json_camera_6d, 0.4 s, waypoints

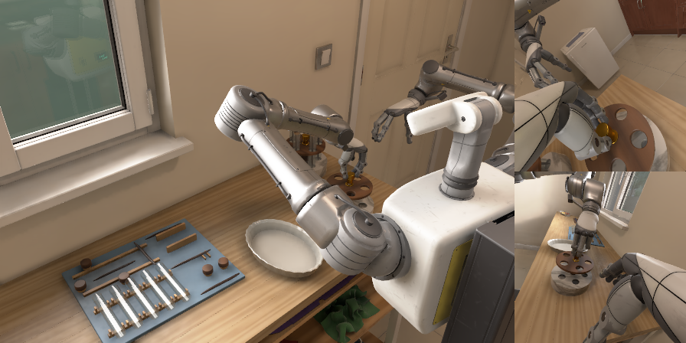R 467 -109 1601, -11 97 21, -97 -6 -23, 104, tips 9 -10 133, 25 112 135, 6 113 135, -11 113 131. L 297 6 1485, 0 84 54, -88 26 -40, 20, tips 15 -29 134, 26 -65 135, 7 -66 135, -11 -45 62. Base. Camera 1799, -1 -84 -54
{"right": {"position": [0.467, -0.109, 1.601], "rotation": [0.214, 0.225, -0.950, -0.971, -0.060, -0.233], "gripper": 0.104, "thumb": [0.009, -0.010, 0.133], "index": [0.025, 0.112, 0.135], "middle": [0.006, 0.113, 0.135], "ring": [-0.011, 0.113, 0.131]}, "left": {"position": [0.297, 0.006, 1.485], "rotation": [0.478, 0.475, -0.739, -0.878, 0.262, -0.400], "gripper": 0.020, "thumb": [0.015, -0.029, 0.134], "index": [0.026, -0.065, 0.135], "middle": [0.007, -0.066, 0.135], "ring": [-0.011, -0.045, 0.062]}, "base": [0.000, 0.000, 0.000]}

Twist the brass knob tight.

{"right": {"position": [0.466, -0.109, 1.602], "rotation": [0.214, 0.224, -0.951, -0.971, -0.059, -0.233], "gripper": 0.104, "thumb": [0.009, -0.010, 0.133], "index": [0.025, 0.112, 0.135], "middle": [0.007, 0.113, 0.135], "ring": [-0.011, 0.113, 0.131]}, "left": {"position": [0.296, 0.006, 1.485], "rotation": [-0.186, 0.527, -0.829, -0.983, -0.096, 0.159], "gripper": 0.005, "thumb": [0.016, -0.041, 0.131], "index": [0.024, -0.059, 0.133], "middle": [0.006, -0.060, 0.133], "ring": [-0.011, -0.046, 0.060]}, "base": [0.000, 0.000, 0.000]}
